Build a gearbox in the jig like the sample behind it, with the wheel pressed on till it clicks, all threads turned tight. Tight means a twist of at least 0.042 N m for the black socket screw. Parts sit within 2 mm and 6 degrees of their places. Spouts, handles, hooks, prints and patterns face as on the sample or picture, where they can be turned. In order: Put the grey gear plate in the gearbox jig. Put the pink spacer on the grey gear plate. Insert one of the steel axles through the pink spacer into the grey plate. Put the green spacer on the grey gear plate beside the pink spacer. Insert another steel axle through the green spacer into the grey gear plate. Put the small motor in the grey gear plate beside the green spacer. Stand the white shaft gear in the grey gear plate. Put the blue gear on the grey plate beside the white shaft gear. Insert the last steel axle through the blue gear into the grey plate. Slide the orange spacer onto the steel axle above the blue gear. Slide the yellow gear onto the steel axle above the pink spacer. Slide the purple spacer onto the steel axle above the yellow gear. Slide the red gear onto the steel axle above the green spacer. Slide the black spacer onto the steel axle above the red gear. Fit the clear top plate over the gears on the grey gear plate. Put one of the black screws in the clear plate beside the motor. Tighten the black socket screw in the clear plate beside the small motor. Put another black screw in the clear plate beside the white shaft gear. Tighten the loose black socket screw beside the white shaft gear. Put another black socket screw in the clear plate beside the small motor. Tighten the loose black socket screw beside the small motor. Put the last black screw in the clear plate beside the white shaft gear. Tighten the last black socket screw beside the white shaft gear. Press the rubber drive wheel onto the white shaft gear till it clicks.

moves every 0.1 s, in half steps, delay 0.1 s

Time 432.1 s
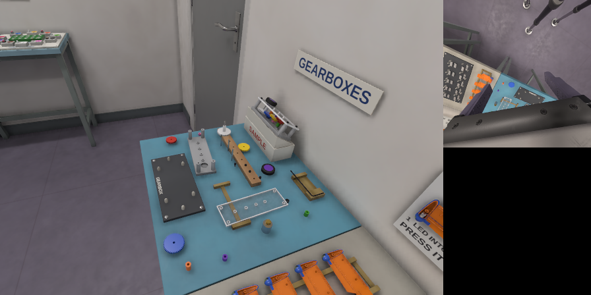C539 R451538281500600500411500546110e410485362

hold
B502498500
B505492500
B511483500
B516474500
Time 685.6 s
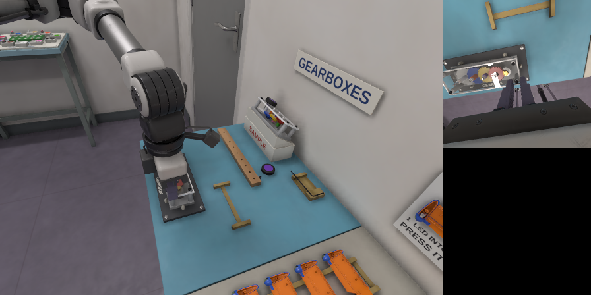C539 R483598331499600500559501419015e423514395

R500500500500382500500
R500500500500382500500
R500500500500380500500
R500500500500380500500
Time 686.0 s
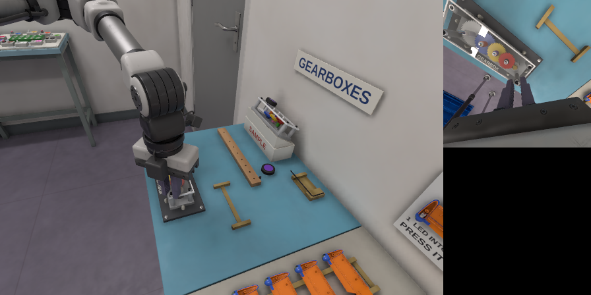C539 R483598331500600500599500489015e423515395

R500500500500388500500
R500500500500428500500
R500500500501470501500
hold
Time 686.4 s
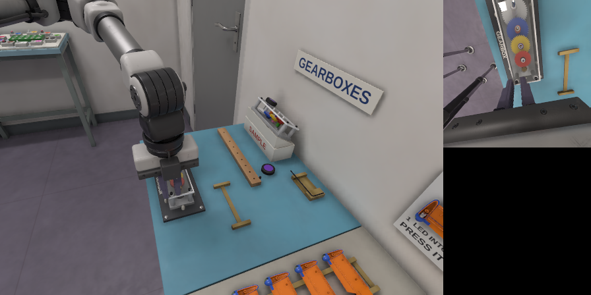C539 R483598331500600500591500541015e423516395

R500500500500500500485
hold
hold
hold
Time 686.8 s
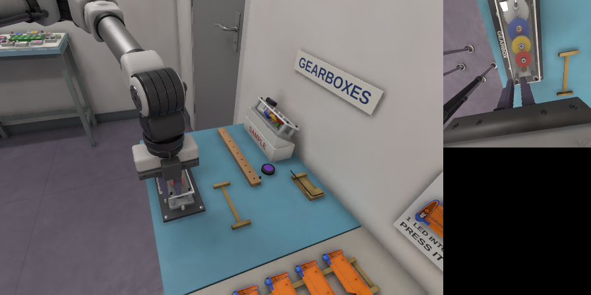C539 R483598331500600500591500541008e423516395

hold
hold
R500500500500508500500
R500500500500546500500
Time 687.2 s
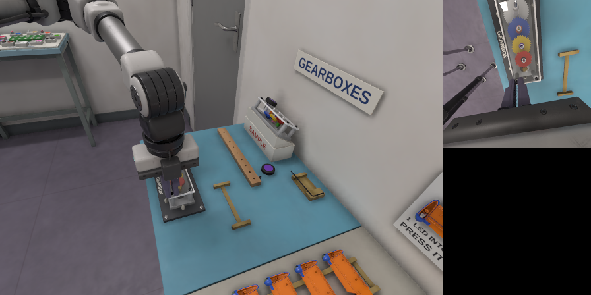C539 R483598331500600500592500539005e423516395

R500500500500588500500
R500500500500614500500
R500500500500618500500
R500500500500618500500e500502500
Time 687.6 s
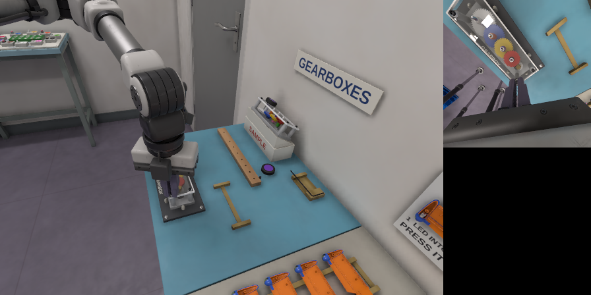C539 R483598331499600500596501471005e423515395

R500500500500618500500
R500500500500620500500
R500500500500620500500
R500500500500620500500
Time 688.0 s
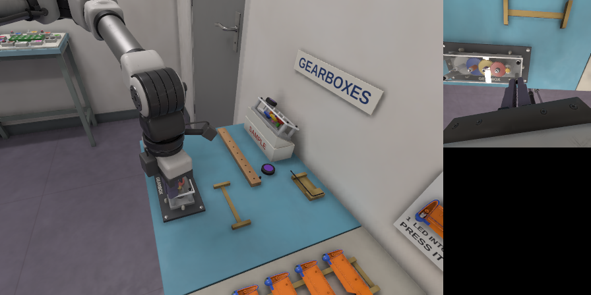C539 R483598331499600500543501410005e423514395

R500500500500618500500
R500500500500618500500
R500500500500618500500
R500500500500620500500
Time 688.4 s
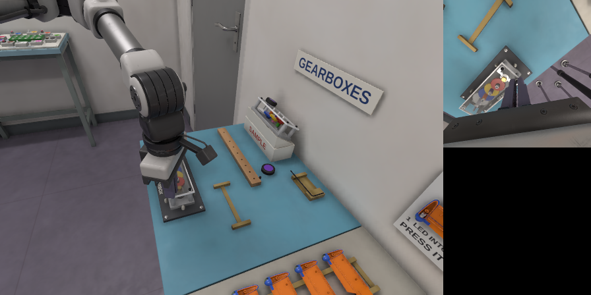C539 R483598332500600500463500407005e424513395

R500500500500620500500
R500500500500620500500
R500500500500618500500
R499500499500618500500e500504500
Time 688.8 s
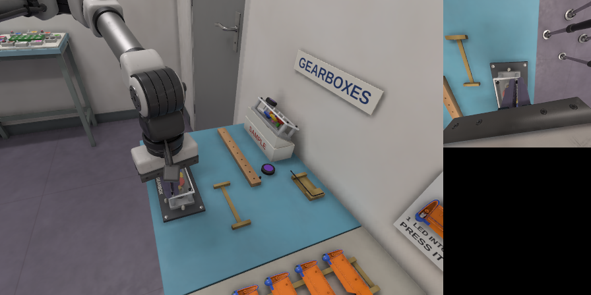C539 R483598332500600500406500466005e424512395

R499500499500618500500
R500500500500620500500
R500500500499620501500
R500500500499618501500
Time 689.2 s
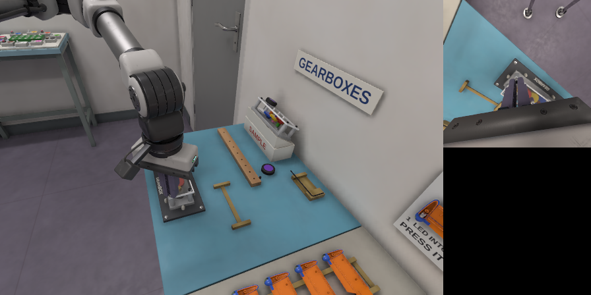C539 R483598331500600500411500546005e424512395

R500500500500618500500
R500500500500618500500
R500500500500620500500
R500500500500620500500
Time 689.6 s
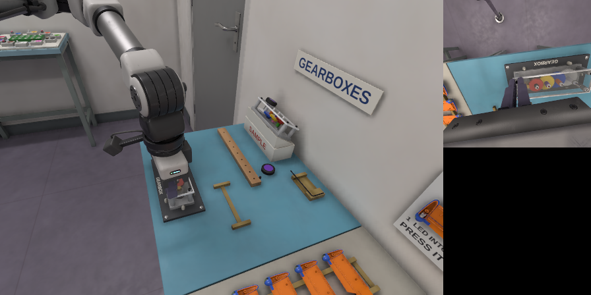C539 R483598331499600500474500597005e424512394

R500500500500620500500
R500500500500618500500
R500500500500610500510
R500500500500572500500
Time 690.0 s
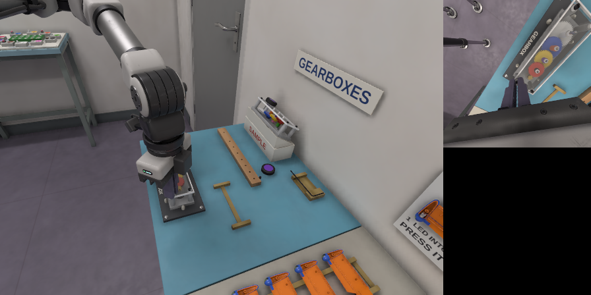C539 R483598331499600500553500585005e424511394

R500500500500530500500
R500502500500506500500
hold
hold
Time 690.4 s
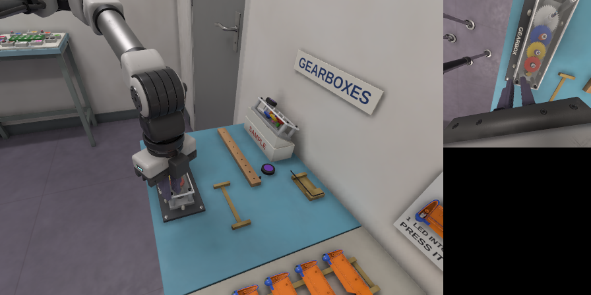C539 R483598331499600500564500577015e424511394

hold
R499498501500454500500
R499498501500408500500e494508503
R500498500500382500500
R500500500500380500500
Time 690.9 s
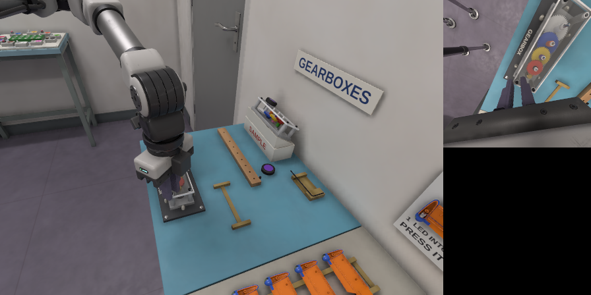C539 R482598332499600500528500596015e424512394

R500500500500380500500
R500500500500386500500
R500500500500412500500
R500500500500440500500
